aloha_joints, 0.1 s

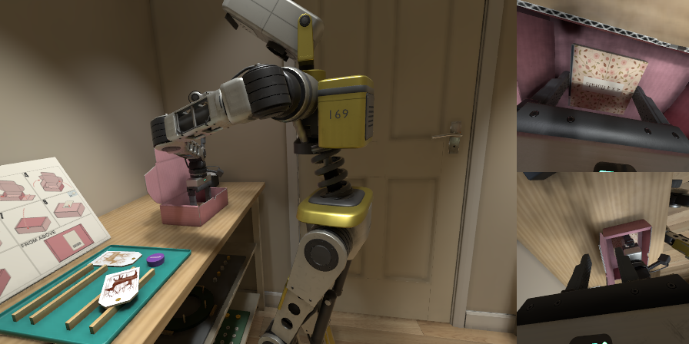R joints 98 17 -98 50 109 -88 -71, 583 -114 1037, -4 17 -98, -97 -23 0, 40. L joints 76 7 -102 67 82 -72 77, 480 3 819, 0 0 -100, -24 97 0, 102. Torso joints 441. Base. Camera -211 703 1141, 50 -84 -20, -86 -50 -6
[1.325, 0.119, -1.780, 1.173, 1.426, -1.258, 1.345, 0.92, 1.715, 0.291, -1.704, 0.870, 1.900, -1.532, -1.237, 0.37, 0.441, 0.000, 0.000, 0.000]

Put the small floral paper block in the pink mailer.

[1.325, 0.119, -1.779, 1.172, 1.426, -1.258, 1.344, 1.00, 1.715, 0.291, -1.704, 0.870, 1.900, -1.532, -1.236, 0.37, 0.441, 0.000, 0.000, 0.000]
